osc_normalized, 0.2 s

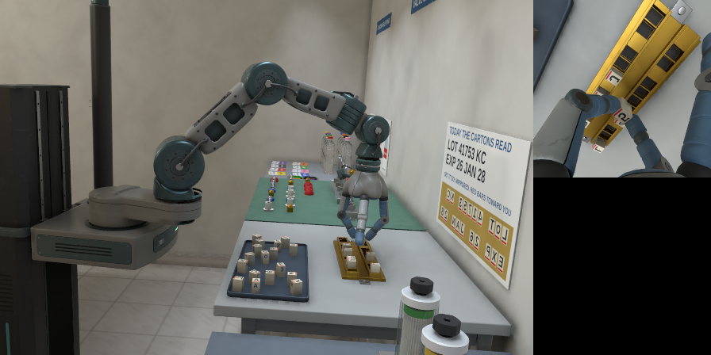R 655 110 76, -1 -3 -100, 100 -9 -1, 17, tips 0 -17 157, 118 0 143, 0 19 158, -121 0 141. Base. Camera 570 -1082 437, -13 97 -19, 99 14 5

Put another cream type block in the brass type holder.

[0.077, 0.099, -0.028, 0.000, -0.008, 0.188, 0.98, 0.000, 0.000, 0.000, 0.000, 0.000, 0.000, 0.000, 0.000, 0.000, 0.000, 0.000, 0.000, 0.000, 0.000, 0.000]
